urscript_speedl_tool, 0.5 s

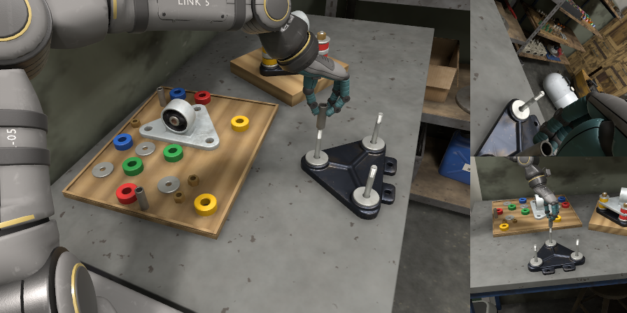R 131 374 527, 1 100 0, 100 -1 10, 9, tips 13 27 105, 20 50 105, 5 48 105. Base. Camera 516, -4 67 74, 100 6 0

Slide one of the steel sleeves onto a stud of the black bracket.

speedl(in_tool([-0.001, 0.000, 0.026, 0.00, 0.00, 0.00]), a=5)
rq_move(255)
set_thumb([0.000, 0.000, 0.000])
set_index([0.000, 0.000, 0.000])
set_middle([0.000, 0.000, 0.000])
set_base([0.000, 0.000, 0.000])
